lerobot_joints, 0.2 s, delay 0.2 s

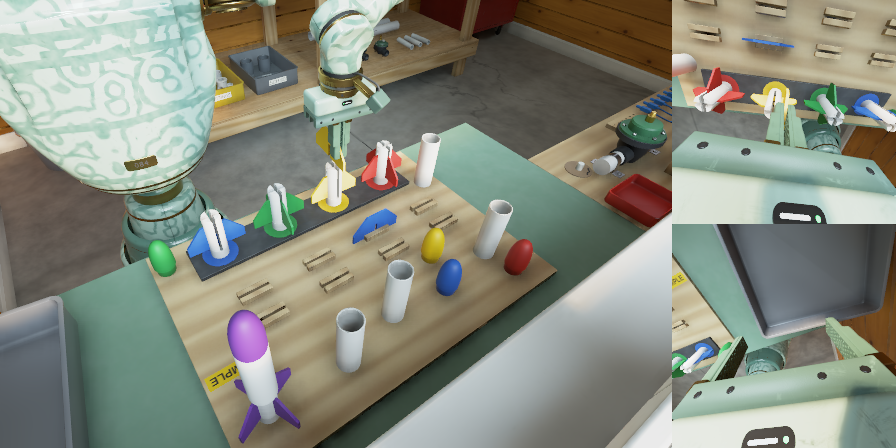R joints 115 51 -101 106 -114 108 -161, 477 -254 249, 0 0 -100, 0 -100 0, 110. L joints 118 79 -113 131 122 -102 86, 360 336 187, 0 -1 -100, 6 -100 1, 3. Torso joints 305. Base. Camera 910 68 620, -63 30 -71, 43 90 1
{"right_j1.pos": 114.7, "right_j2.pos": 51.4, "right_j3.pos": -101.4, "right_j4.pos": 105.9, "right_j5.pos": -114.3, "right_j6.pos": 107.7, "right_j7.pos": -161.1, "right_grip.pos": 100, "left_j1.pos": 117.9, "left_j2.pos": 78.8, "left_j3.pos": -113.0, "left_j4.pos": 130.8, "left_j5.pos": 122.3, "left_j6.pos": -101.8, "left_j7.pos": 86.1, "left_grip.pos": 3, "t1.pos": 305.4, "forward.pos": 0.0, "left.pos": 0.0, "turn_left.pos": 0.0}

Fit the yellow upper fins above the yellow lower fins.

{"right_j1.pos": 114.7, "right_j2.pos": 51.4, "right_j3.pos": -101.4, "right_j4.pos": 105.9, "right_j5.pos": -114.3, "right_j6.pos": 107.7, "right_j7.pos": -161.1, "right_grip.pos": 100, "left_j1.pos": 118.6, "left_j2.pos": 82.5, "left_j3.pos": -113.2, "left_j4.pos": 131.8, "left_j5.pos": 122.8, "left_j6.pos": -104.2, "left_j7.pos": 89.8, "left_grip.pos": 0, "t1.pos": 305.4, "forward.pos": 0.1, "left.pos": 0.0, "turn_left.pos": 0.0}
